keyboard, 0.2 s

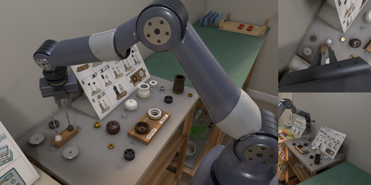R -264 492 626, -8 96 26, 96 0 29, 24. Base. Camera 648, 0 58 82, 100 -1 0

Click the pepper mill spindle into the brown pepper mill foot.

> f1
